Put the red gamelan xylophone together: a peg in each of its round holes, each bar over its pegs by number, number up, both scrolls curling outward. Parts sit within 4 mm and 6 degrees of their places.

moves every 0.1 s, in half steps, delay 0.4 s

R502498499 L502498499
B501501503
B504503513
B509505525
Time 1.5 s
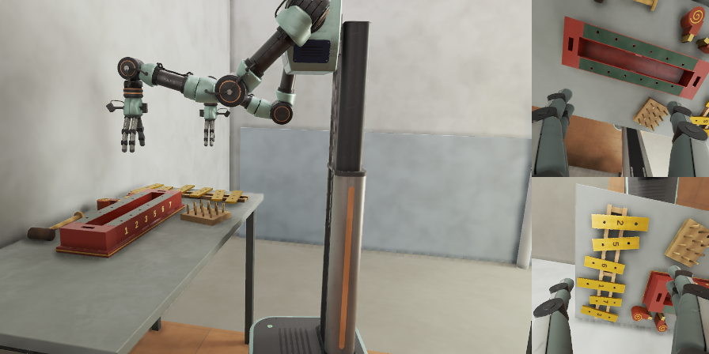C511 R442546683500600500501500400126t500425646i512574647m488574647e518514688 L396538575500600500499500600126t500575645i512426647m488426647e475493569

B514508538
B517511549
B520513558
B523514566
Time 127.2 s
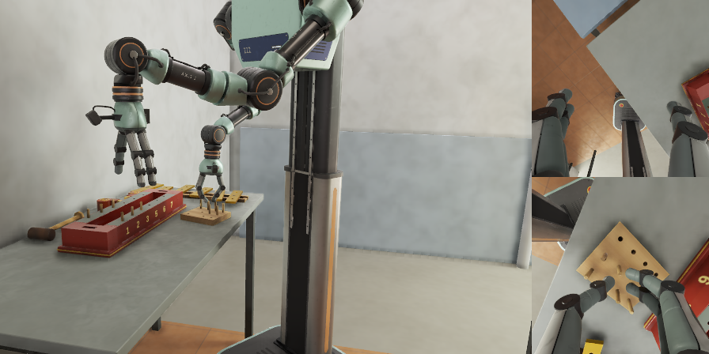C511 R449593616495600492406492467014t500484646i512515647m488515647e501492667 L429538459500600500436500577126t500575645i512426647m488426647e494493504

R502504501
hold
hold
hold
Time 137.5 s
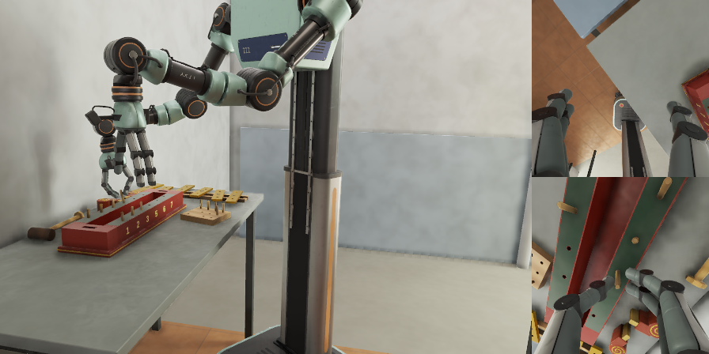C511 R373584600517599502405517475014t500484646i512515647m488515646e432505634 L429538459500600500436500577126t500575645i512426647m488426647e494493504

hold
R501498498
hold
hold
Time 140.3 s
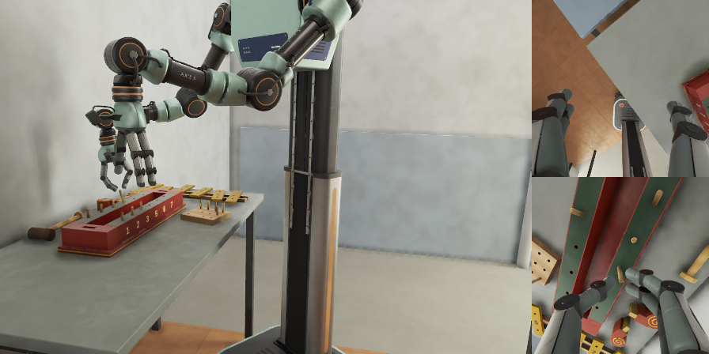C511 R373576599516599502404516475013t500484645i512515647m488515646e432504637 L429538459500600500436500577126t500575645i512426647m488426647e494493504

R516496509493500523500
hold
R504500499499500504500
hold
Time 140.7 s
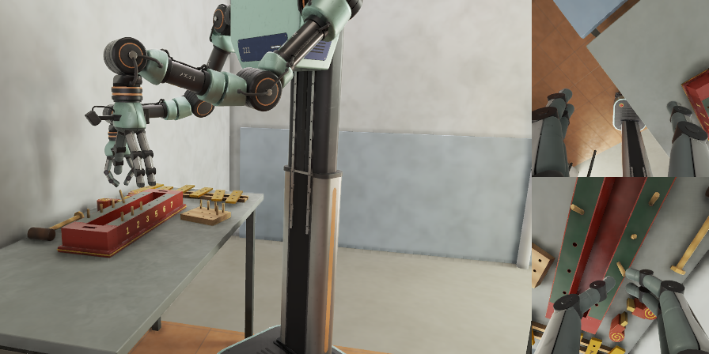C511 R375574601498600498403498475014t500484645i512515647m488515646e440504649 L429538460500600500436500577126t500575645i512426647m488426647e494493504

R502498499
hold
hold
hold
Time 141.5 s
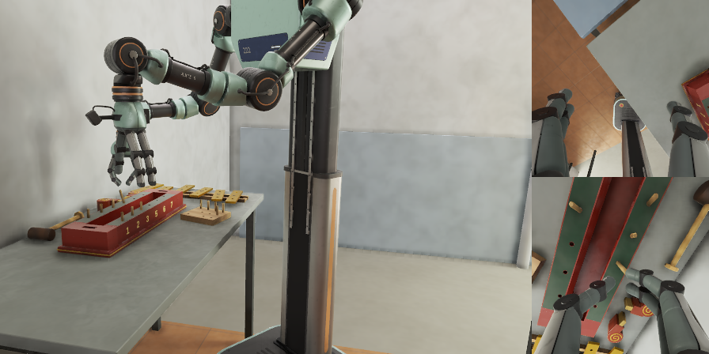C511 R376574602493600496404492475014t500484645i512515647m488515646e442504653 L429538460500600500436500577126t500575645i512426647m488426647e494493504

hold
R492498498
R482500497
R476502495
R474502496
R474500496
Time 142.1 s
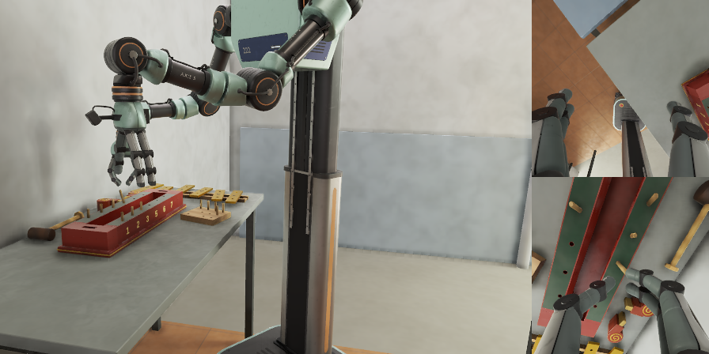C511 R375574602493600496403492475014t500484645i512515647m488515646e442504652 L429538459500600500436500577126t500575645i512426647m488426647e494493504

R476500497
R480504496
R484508497
R492514500
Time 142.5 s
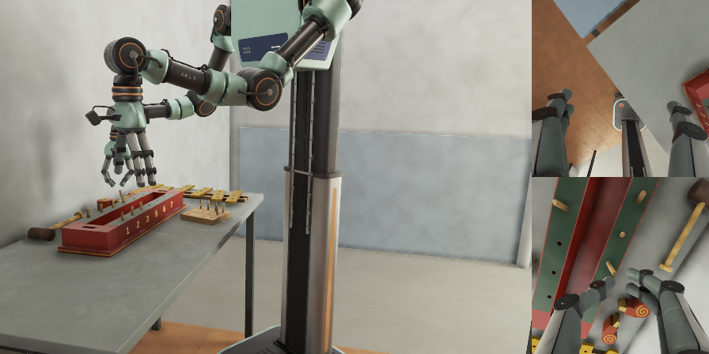C511 R369575601493600496403493475014t500484645i512515647m488515646e438504648 L429538459500600500436500577126t500575645i512426647m488426647e494493504

R498518499
R504520499
R504518499
R506510500
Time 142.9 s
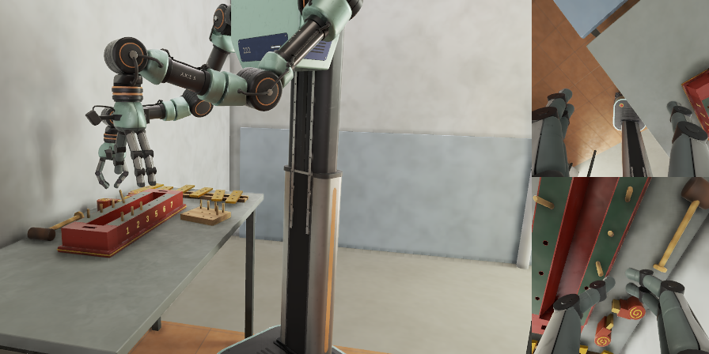C511 R365577600493600496403493475014t500484645i512515647m488515646e436504644 L429538459500600500436500577126t500575645i512426647m488426647e494493504

R509502498
R513498498t500499501
R515498498
R515498498
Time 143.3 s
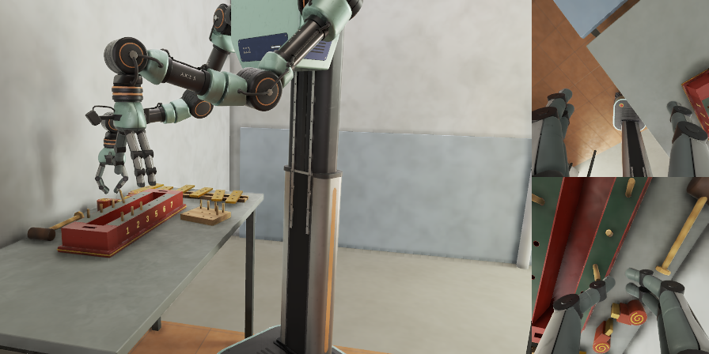C511 R365581600493600496404492475013t500485645i512515647m488515646e436505642 L429538459500600500436500577126t500575645i512426647m488426647e494493504

R517498499t500496502
R515498498t500496501
R511498497t500496501
hold
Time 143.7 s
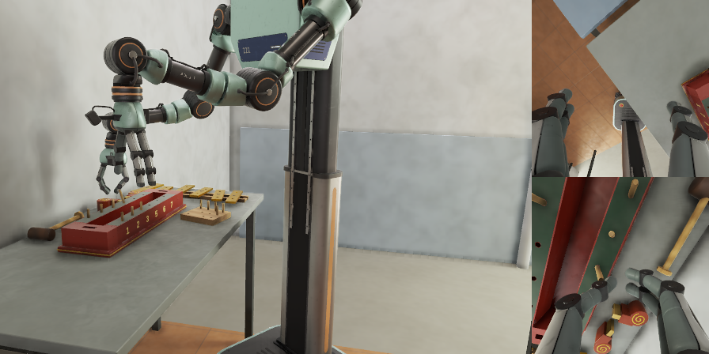C511 R367582600493600496404492475011t500486645i512515647m488515646e438506643 L429538460500600500436500577126t500575645i512426647m488426647e494493504

R500496500
Rt500500499
Rt500501500
hold
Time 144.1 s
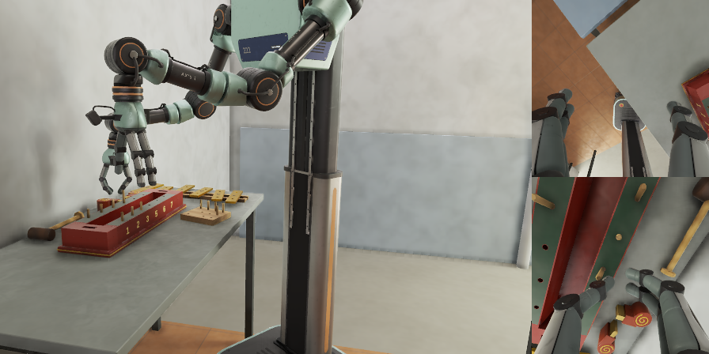C511 R369582599493600496404492475015t500483646i512515647m488515646e439506644 L429538459500600500436500577126t500575645i512426647m488426647e494493504

Rt500501500
R502496501
R502488501
R502478501
R504472501
R506470502
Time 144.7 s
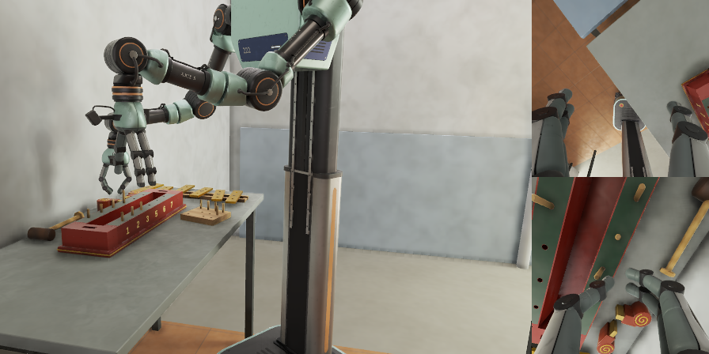C511 R368581599493600496403492475014t500483646i512515647m488515646e438506644 L429538459500600500436500577126t500575645i512426647m488426647e494493504

R510474501
R518482503
R523490507
R527496508
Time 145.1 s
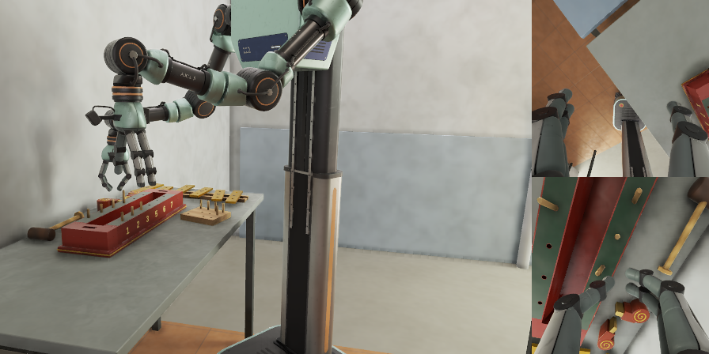C511 R368577600493600496404492475014t500484646i512515647m488515646e438505646 L429538459500600500436500577126t500575645i512426647m488426647e494493504

R525498506
R524498505
R515498505
hold
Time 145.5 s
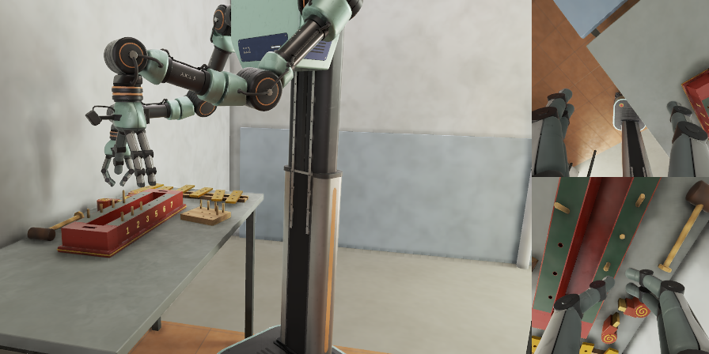C511 R372574601493600496404492475014t500484646i512515647m488515646e440504650 L429538459500600500436500577126t500575645i512426647m488426647e494493504

hold
hold
hold
R504496499
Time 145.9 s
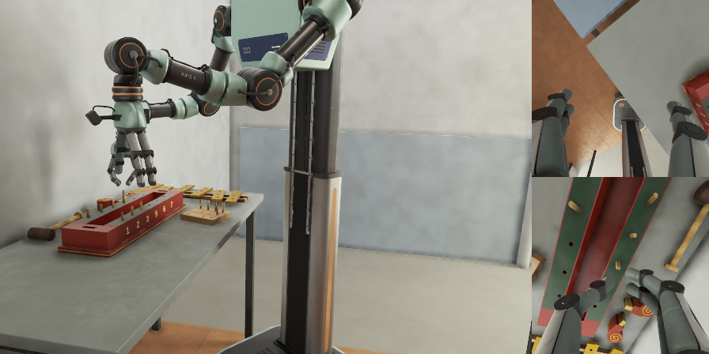C511 R376574602493600496404492475014t500484646i512515647m488515646e442504652 L429538459500600500436500577126t500575645i512426647m488426647e494493504

hold
hold
hold
R495504494503500490500
R489510488506500479500
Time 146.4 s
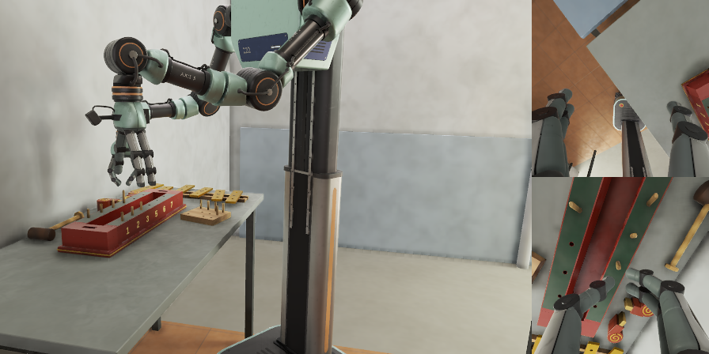C511 R376574602493600496404492475014t500484646i512515647m488515646e442504652 L429538459500600500436500577126t500575645i512426647m488426647e494493504

R487510481508500473500
R487510480508500473500
R491508487506500481500
R498508493502500488500
R504510499502500494500
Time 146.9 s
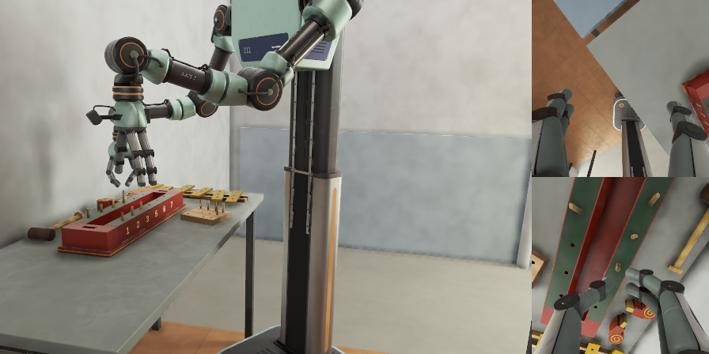C511 R374576600503600499403503475014t500484646i512515647m488515646e436505643 L430538460500600500436500577126t500575645i512426647m488426647e494493504

R504510499
R504506501
hold
hold
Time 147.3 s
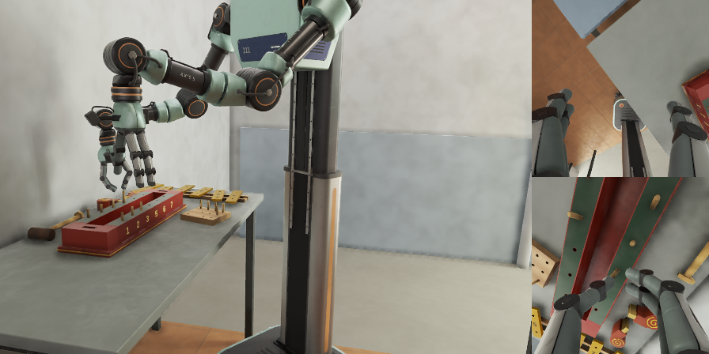C511 R372578598516599502405516475014t500484646i512515647m488515646e431505634 L429538459500600500436500577126t500575645i512426647m488426647e494493504

hold
R500506508
R498510512t500499501
R500510513499500502500
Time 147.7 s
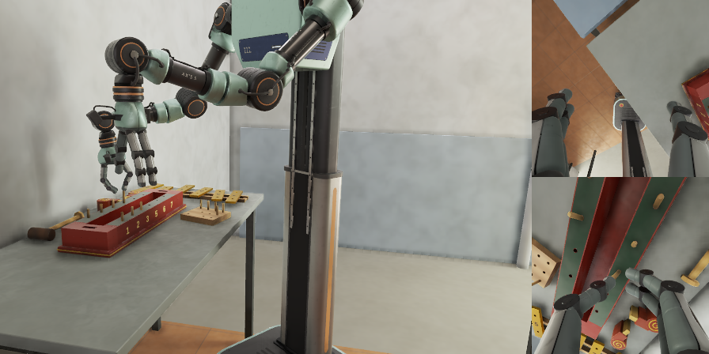C511 R373579597517599503405517475013t500484645i512515647m488515646e431505634 L430538459500600500436500577126t500575645i512426647m488426647e494493504

hold
hold
hold
R503512503
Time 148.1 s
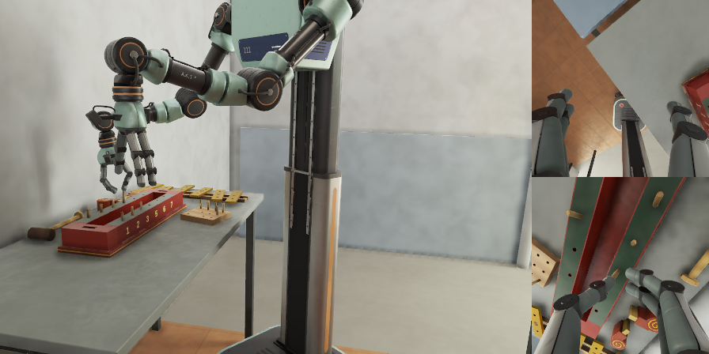C511 R372579598517599503405517475013t500484645i512515647m488515646e431505634 L430538459500600500436500577126t500575645i512426647m488426647e494493504

R503514503t500498502
R505514504
hold
hold
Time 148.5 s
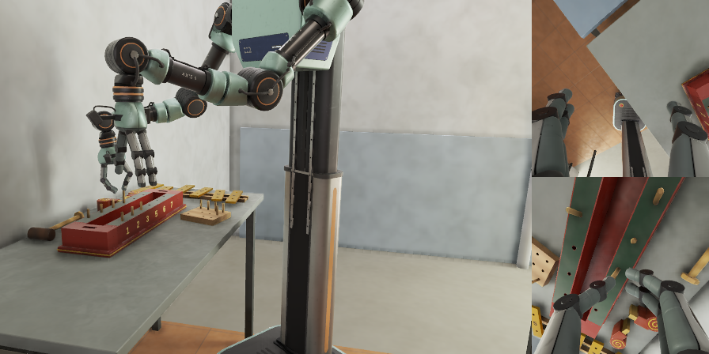C511 R372579599517599502405517475013t500484645i512515647m488515646e431505635 L430538459500600500436500577126t500575645i512426647m488426647e494493504

hold
Rt500497502
R503516503t500497502
R503520503
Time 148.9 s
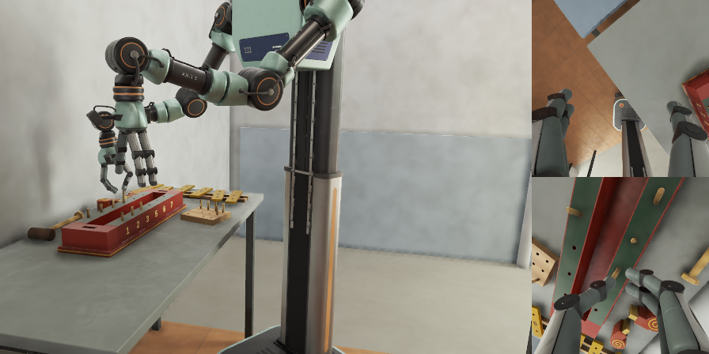C511 R372579599517599502405517475013t500485645i512515647m488515646e431505634 L430538459500600500436500577126t500575645i512426647m488426647e494493504

R503522503
hold
hold
Rt500497503
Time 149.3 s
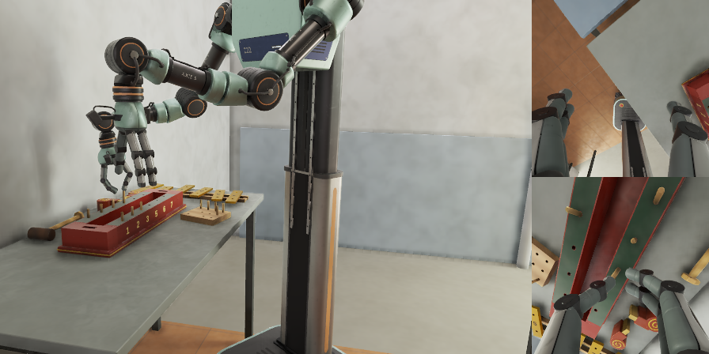C511 R372580599517599502405517475013t500484645i512515647m488515646e431505634 L430538459500600500436500577126t500575645i512426647m488426647e494493504

hold
R506522508
R508526509
R508528509
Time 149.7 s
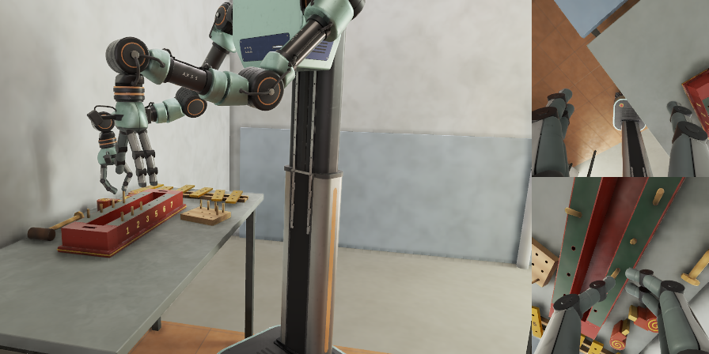C511 R372580598517599502405517475014t500484645i512515647m488515646e430505634 L430538459500600500436500577126t500575645i512426647m488426647e494493504

hold
hold
R505524506
Rt500496502
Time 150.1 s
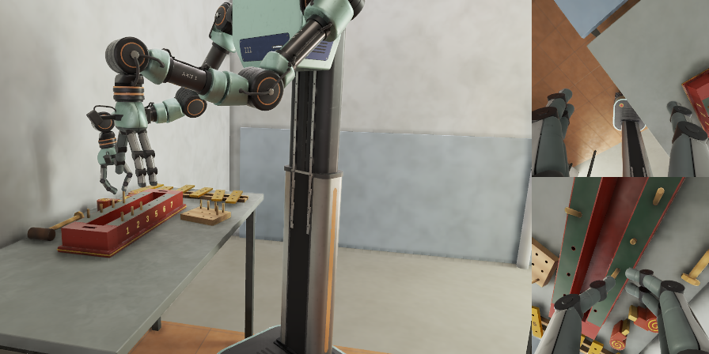C511 R372580599517599502405517475013t500484646i512515647m488515646e431505634 L430538459500600500436500577126t500575645i512426647m488426647e494493504

R507526506
R506528508
R506530508
hold
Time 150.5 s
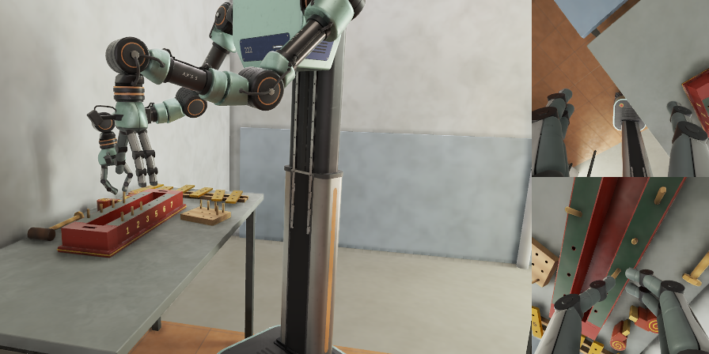C511 R373580599517598503405517475014t500484646i512515647m488515646e431505634 L430538459500600500436500577126t500575645i512426647m488426647e494493504

Rt500497503
hold
hold
R507530506
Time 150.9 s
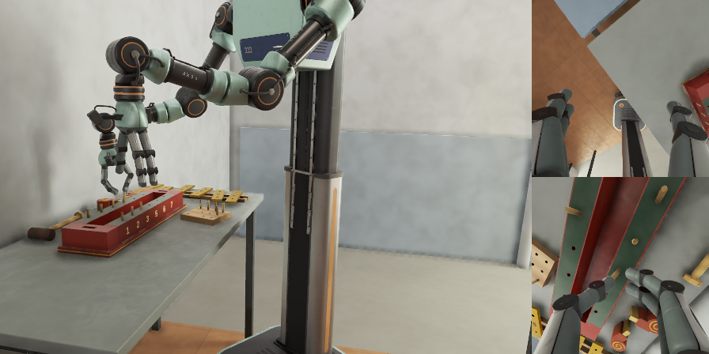C511 R373581599517598503405517475014t500484645i512515647m488515646e431505634 L430538459500600500436500577126t500575645i512426647m488426647e494493504

R507532506
hold
Rt500496504
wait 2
R508534509
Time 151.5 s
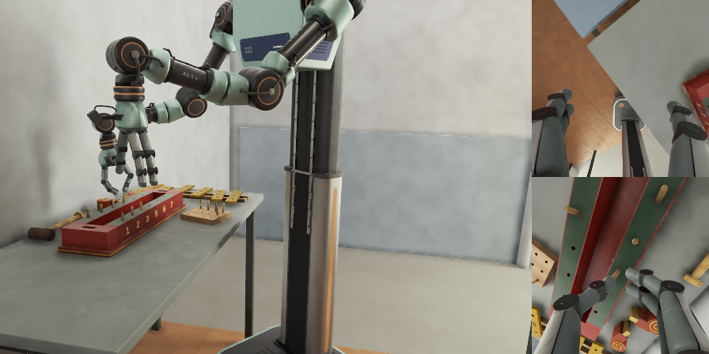C511 R373581599517598503405517475013t500484645i512515647m488515646e431505633 L430538459500600500436500577126t500575645i512426647m488426647e494493504

R508536509
R508538509
hold
hold
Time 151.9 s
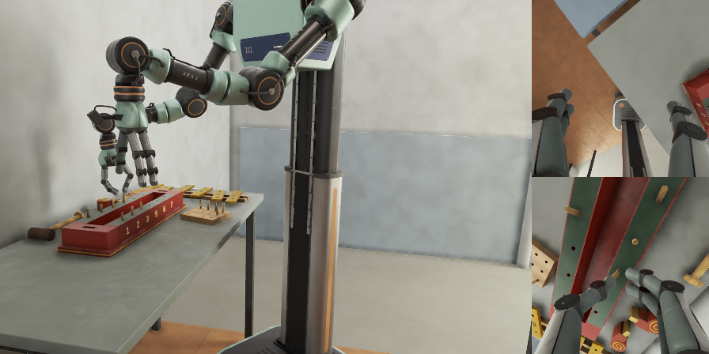C511 R373581599517598503405517475013t500485645i512515647m488515646e431505633 L430538459500600500436500577126t500575645i512426647m488426647e494493504

R508540509t500494504
R508542509
hold
hold
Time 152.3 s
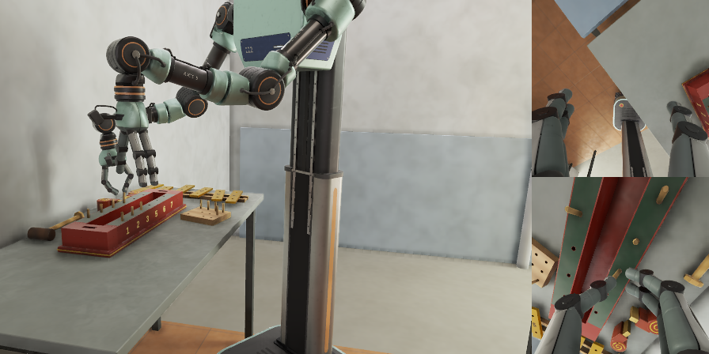C511 R373581599517598503405517475012t500486645i512515647m488515646e431505633 L430538459500600500436500577126t500575645i512426647m488426647e494493504

Rt500493504
hold
Rt500492504
R508540509
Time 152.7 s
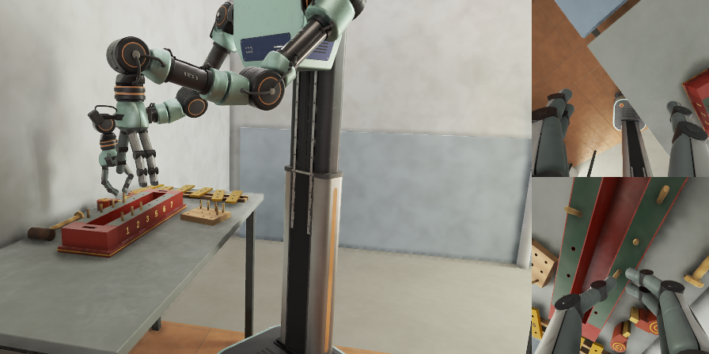C511 R373581599517599503405517475011t500486644i512515647m488515646e431505633 L430538459500600500436500577126t500575645i512426647m488426647e494493504

R510542509
hold
Rt500492505
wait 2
R505524506t500491506
R503508503
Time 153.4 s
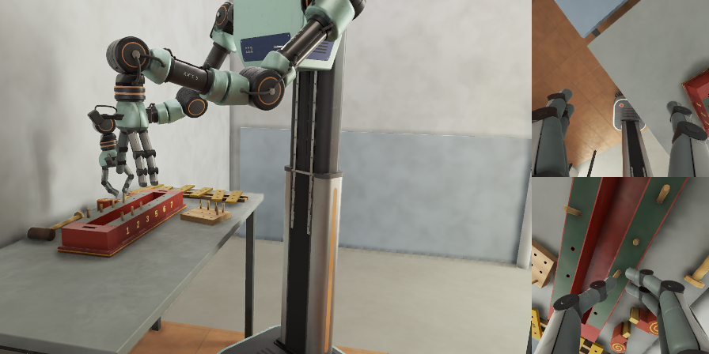C511 R373582599517599503405517475011t500486644i512515647m488515646e431505633 L430538459500600500436500577126t500575645i512426647m488426647e494493504

R502496501t500490505
R502486501
R506476502
R506468502t500501499
R507472504498500506500t500505497
R507478506497500510500t500506497
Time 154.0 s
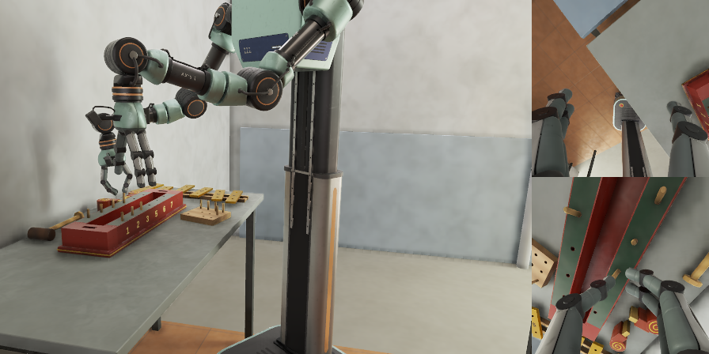C511 R373581598517598503405517475017t500481648i512515647m488515646e431505634 L429538459500600500436500577126t500575645i512426647m488426647e494493504

R512488510496500520500
R515494513493500529500t500502499
R517498513492500527500
R514498508494500521500
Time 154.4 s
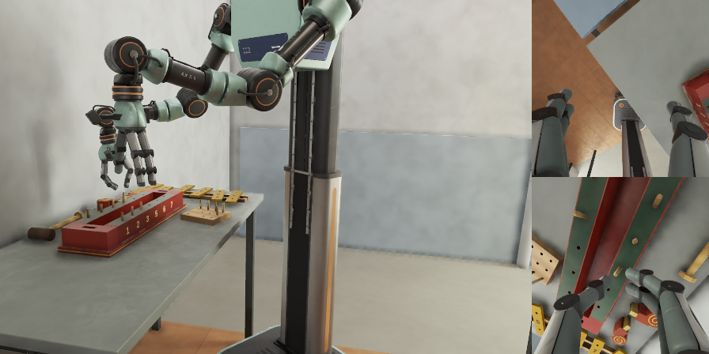C511 R373575599514599502404514475017t500481647i512515647m488515646e433505640 L430538459500600500436500577126t500575645i512426647m488426647e494493504

R509498505497500511500
hold
hold
hold
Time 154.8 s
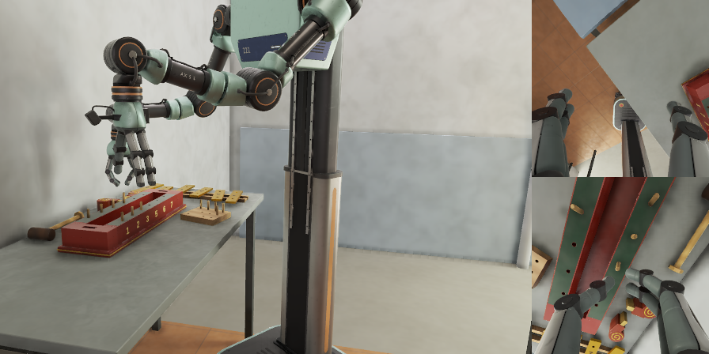C511 R375574601496600497403496475014t500484646i512515647m488515646e441504651 L429538460500600500436500577126t500575645i512426647m488426647e494493504

hold
R504498501499500502500
hold
hold
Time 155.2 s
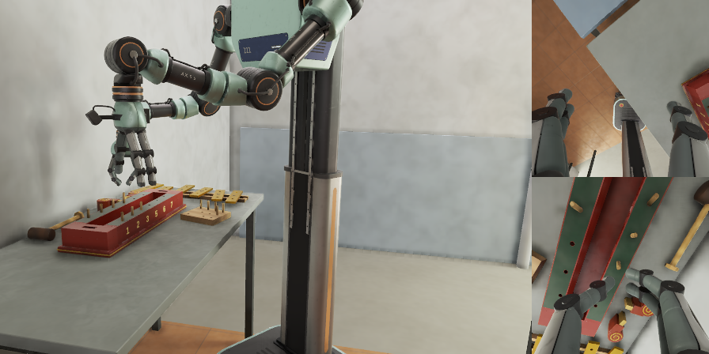C511 R376574602493600497404493475014t500484646i512515647m488515646e442504652 L429538459500600500436500577126t500575645i512426647m488426647e494493504

hold
hold
hold
hold
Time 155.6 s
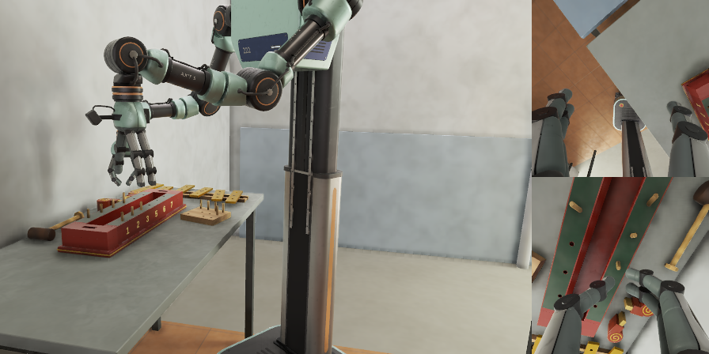C511 R376574602493600496404492475014t500484646i512515647m488515646e442504653 L429538459500600500436500577126t500575645i512426647m488426647e494493504

R497506495503500490500
R490516491506500479500
R484520485508500473500
R484522485508500473500
R489518488506500481500
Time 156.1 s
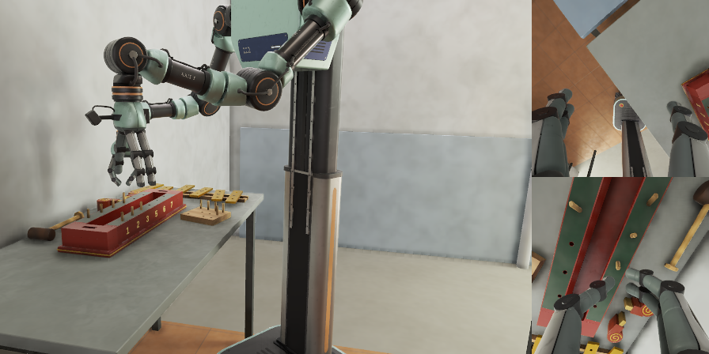C511 R375575602495600497403495475014t500484646i512515647m488515646e441504651 L429538460500600500436500577126t500575645i512426647m488426647e494493504

R498512493502500486500
R504508499
R505508504
R503506503
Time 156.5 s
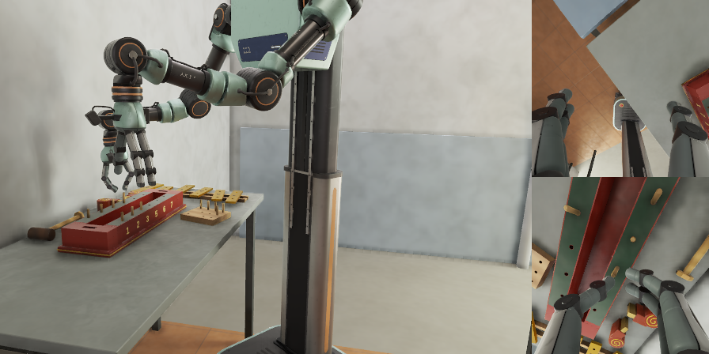C511 R372580599514599502404514475014t500484646i512515647m488515646e433505636 L429538459500600500436500577126t500575645i512426647m488426647e494493504

hold
hold
R501508502
R503510505t500499501
